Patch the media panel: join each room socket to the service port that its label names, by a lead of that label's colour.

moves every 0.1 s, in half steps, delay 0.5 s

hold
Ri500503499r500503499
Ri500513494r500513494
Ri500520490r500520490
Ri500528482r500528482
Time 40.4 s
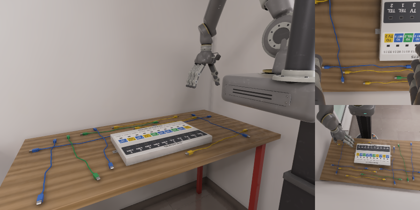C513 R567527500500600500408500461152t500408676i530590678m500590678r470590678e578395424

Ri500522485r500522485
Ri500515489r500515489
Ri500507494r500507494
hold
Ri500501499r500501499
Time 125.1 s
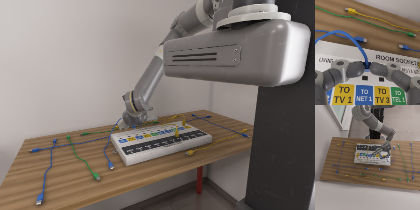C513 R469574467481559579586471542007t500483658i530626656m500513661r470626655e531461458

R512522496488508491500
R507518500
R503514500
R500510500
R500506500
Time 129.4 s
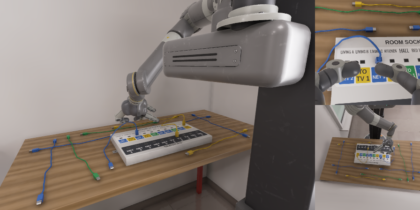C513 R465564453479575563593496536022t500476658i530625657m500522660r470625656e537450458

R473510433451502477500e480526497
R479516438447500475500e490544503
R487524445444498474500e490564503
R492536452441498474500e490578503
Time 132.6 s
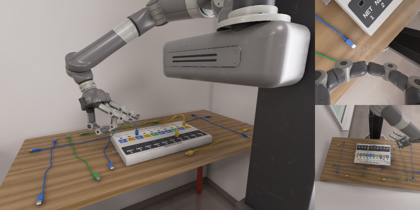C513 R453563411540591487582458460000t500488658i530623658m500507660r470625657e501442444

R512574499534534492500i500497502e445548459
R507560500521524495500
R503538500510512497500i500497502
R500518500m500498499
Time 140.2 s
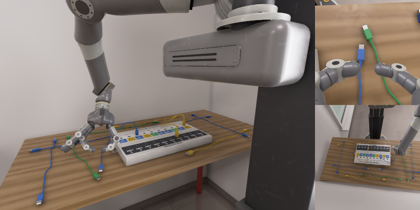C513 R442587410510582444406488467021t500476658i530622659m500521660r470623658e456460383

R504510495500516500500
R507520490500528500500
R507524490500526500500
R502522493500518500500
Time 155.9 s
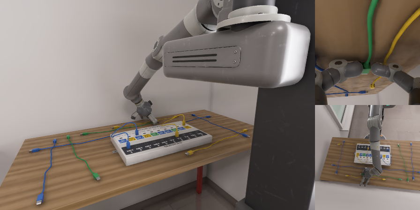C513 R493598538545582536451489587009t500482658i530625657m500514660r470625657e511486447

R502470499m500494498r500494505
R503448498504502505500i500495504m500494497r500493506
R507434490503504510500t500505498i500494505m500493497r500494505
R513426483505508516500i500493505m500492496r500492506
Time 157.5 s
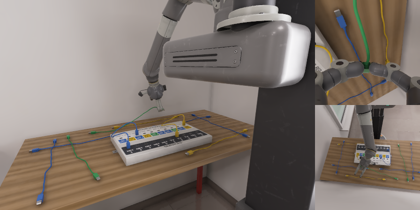C513 R505567519510589545488456589007t500482658i530609668m500513660r470609668e531422450

R516494471505514521500t500512493i500498501m500482489r500498501
R518496467508516524500
R520496463507518527500t500513492i500498501m500480488r500498501
R522498459508520531500i500497502m500480487r500498501
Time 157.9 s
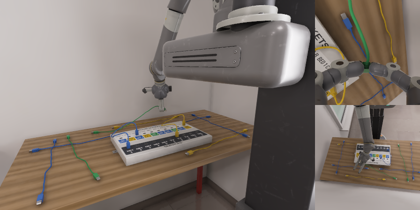C513 R507565514503588547501453588007t500482658i530608669m500513661r470608669e537417448

R522500456512524536500
R521504455513528540500t500514491i500497502m500479486r500497502
R520508453515532544500e647592493
R518514457517536547500t500515490i500498501m500477485r500497502e633616488
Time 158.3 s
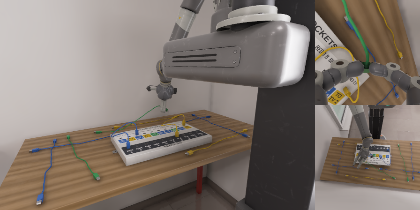C513 R511564507494585552520450584007t500482659i530606670m500513660r470606670e555417450

R513520463518538549500e588616492
R504530472519534543500t500516490i500497501m500476484r500497501e558622494
R499540481519530539500e532620499
R498542491514522529500t500517489i500497501m500475483r500497501e516600501
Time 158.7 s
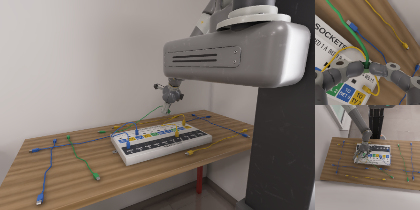C513 R515564497483577562551453572007t500482659i530603672m500513660r470604672e584430449

R499536496509514516500
R500522497505508506500t500518488i500498501m500474482r500498501
hold
R500502500i500497502m500473481r500497501
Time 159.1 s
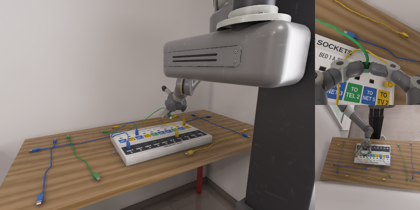C513 R517569492478560577580467549007t500482659i530600673m500512660r470600674e598455448

hold
Rt500519487i500503499m500472480r500503499
Ri500516490r500515492
Ri500517490r500517490
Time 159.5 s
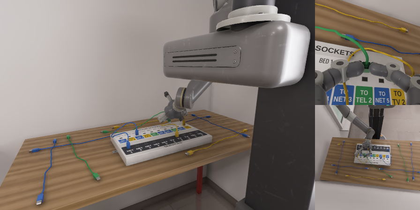C513 R516574491479555581586471542007t500482659i530598674m500512660r470598674e599465447

Ri500516490r500516490
Ri500514490r500515489
Ri500512491r500512491
Ri500510492r500510492
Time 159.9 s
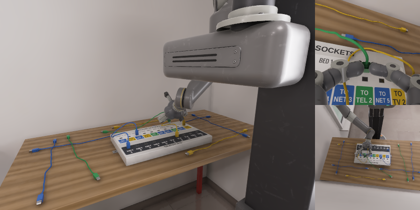C513 R516574491479555581586471542007t500482659i530601673m500512660r470601673e599465448

hold
hold
hold
R508512497492500499500
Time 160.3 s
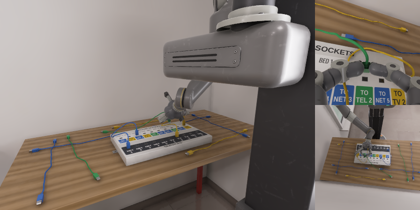C513 R516574491479555581586471542007t500482659i530623659m500512660r470622659e599465448

R515522494484500495500
R512522496
R507518500496500498500
R503514500
R501510502
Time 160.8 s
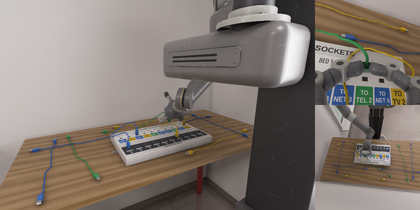C513 R517575491479557579586472543007t500482659i530626656m500512660r470626655e599464448

R499508498
R496506498
R499502498498500504500
R503502500496500511500
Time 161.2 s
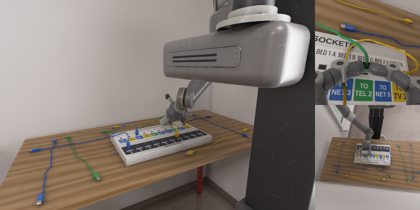C513 R519580491480562576585472544007t500482659i530626656m500512660r470626655e598463448

R507502502491500519500
R511502504489500526500
R514504505489500528500
R514506505491500524500
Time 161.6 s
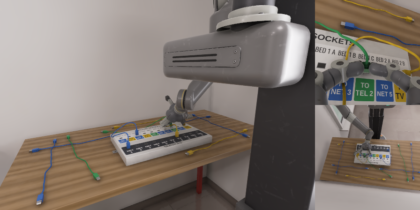C513 R519581491480562576586473544007t500482659i530626656m500512660r470626655e598464448

R510506503494500515500
hold
hold
hold
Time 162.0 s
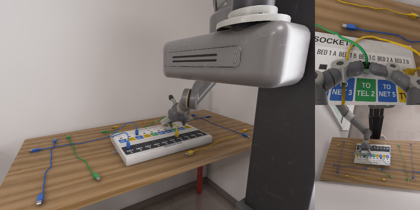C513 R520581491469563571589492545007t500482659i530626656m500512660r470626655e606462444

R502508503498500501500
R502510506498500504500
R501512504
R499512506500500497500
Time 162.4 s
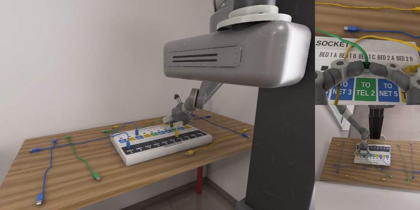C513 R521581491465562570589499546007t500482659i530626656m500512660r470626655e609462441

R498516507
R498520507
R498520504500502500500
R500520503
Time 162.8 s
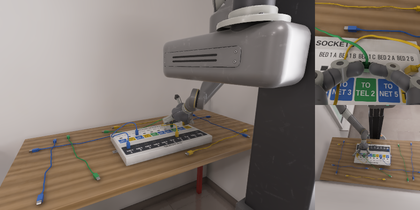C513 R521582492463562569589501546007t500482659i530626656m500512660r470626655e610463441

hold
hold
Rt500516490
hold
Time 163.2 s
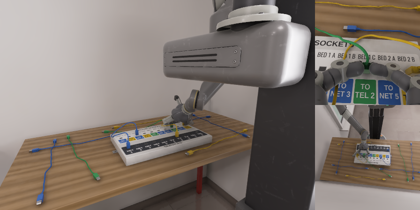C513 R521584492464563569589500546007t500482658i530626656m500513661r470626655e609465441

Rt500498500i500499501m500491494r500498501
R498508501t500492500m500510499
R499502498t500492500m500513499r500499501
R499498496t500492500m500515500r500499501
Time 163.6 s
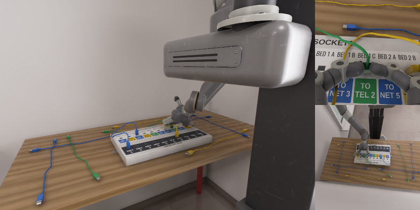C513 R521584492464562570589500546007t500482658i530626656m500513661r470626655e609465441

Rt500497500m500506501
Rt500501500m500499501
R500498500
R500492497m500497500r500501500
R502488493
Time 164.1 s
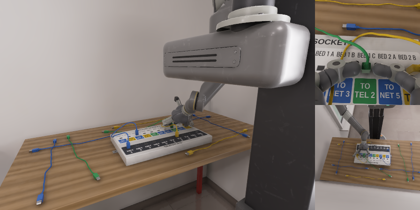C513 R521584492464563569589500546025t500475658i530625657m500523659r470626656e609465441

R502492493
hold
hold
R498498504504500499500t500499500m500501500
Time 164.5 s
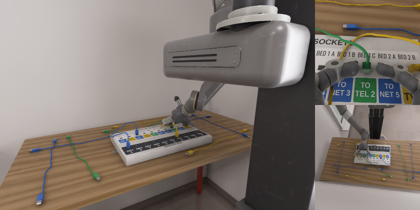C513 R521584492465563569589500546024t500476658i530625657m500523660r470625657e609464441

R496494505507500500500
R496494508510500500500
R496496508510500500500
R496498505
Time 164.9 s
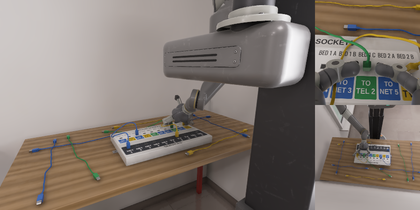C513 R522583491465563569589500546023t500476658i530625657m500522660r470624658e610464441

hold
R500500500
hold
Rt500504500m500496500
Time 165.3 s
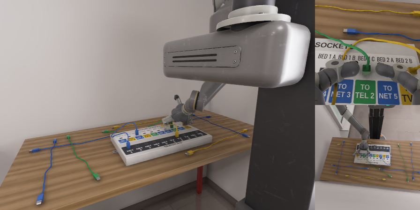C513 R521581493465558573589497545024t500475658i530625657m500523660r470624658e610467440

Rt500505500m500495500
R500502500m500495500
Rt500504500m500495500
Rt500503500m500495500
Rt500503500m500495500
Rt500503500
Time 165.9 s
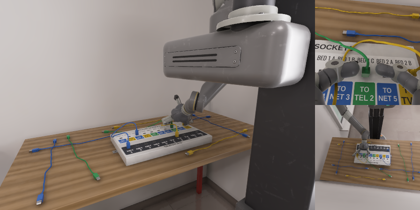C513 R521581493465558574589496545020t500478658i530625657m500520660r470624658e610467440

Rt500504500
Rt500503498i500498501m500494497r500500499
Rt500502500i500499500m500499500r500501499
Rt500502498i500499501m500495498r500500499
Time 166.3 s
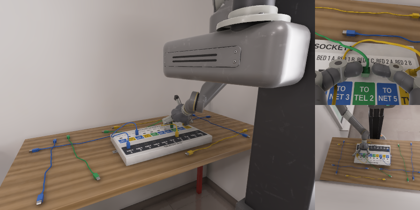C513 R521581493465558574589496545010t500481658i530625657m500515660r470624658e610467440

Rt500501500i500502499m500502501r500503497
Rm500502501r500505496
Rt500500501r500503497
Rm500502501r500505496
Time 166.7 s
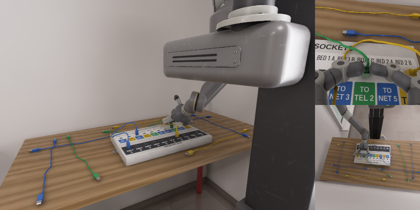C513 R521581493465558574589496545003t500485657i530623658m500511659r470621660e610467440

R498506501m500501500r500502498
R498512501
R500514503
R501516504500500500500
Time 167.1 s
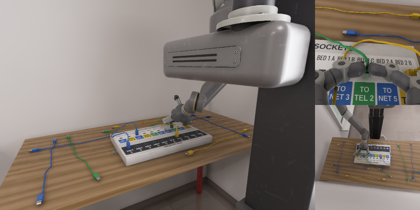C513 R521581493465558574589497545003t500485657i530624658m500512660r470622659e610467440

R501522504m500499500
R502526506t500500501i500501499m500498499r500499501
Rt500501501i500498501m500494498r500495504
Rt500504499i500495504m500489495r500493506
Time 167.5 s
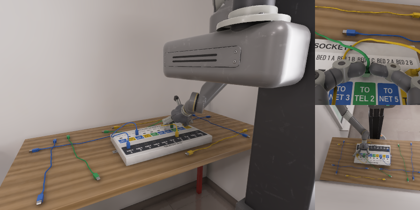C513 R520582493464557574589497546004t500486657i530623658m500513660r470625657e610469440

Rt500507498i500493506m500484492r500493506
Rt500508498i500494505m500483492r500492506
R504522502m500484492r500493505
R503512500t500503500i500500499m500490495r500498501
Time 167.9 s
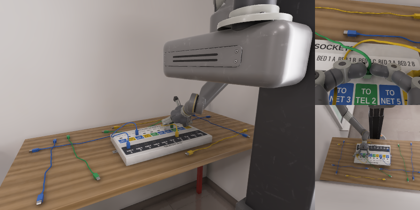C513 R520583493464557574589497546004t500487655i530623659m500514659r470624657e609469441

R500502497t500495502i500506495m500501499r500507495
R499500498t500490504i500512490m500508502r500511491
R499498498t500489504i500511491m500510502r500509492
R501482494t500488504m500509502
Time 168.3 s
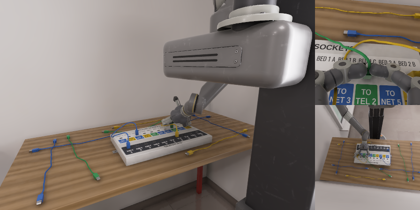C513 R520583494464557574589497546002t500487654i530614666m500512658r470615665e609469441

R500462497503496500500t500494502m500504501r500503497
R486434505506480501500t500498500r500503497
R466416518506466498500r500503497
R430430530504454495500r500503497
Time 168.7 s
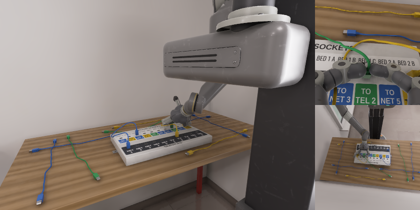C513 R520583493464558574589497546014t500481657i530622659m500518659r470621660e609469441

R397458536501448492500t500501500r500506494
R381478534502446489500
R376488527500448487500
R374496518496452485500
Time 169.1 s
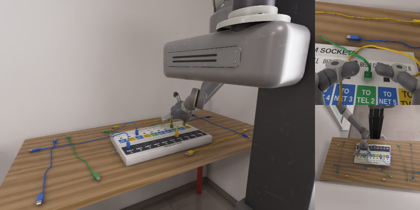C513 R517572494457556571584495554024t500475658i530624657m500522660r470619662e610455441

R374502514497456482500
R371506511497460480500
R372512505497462480500
R373520500496466478500
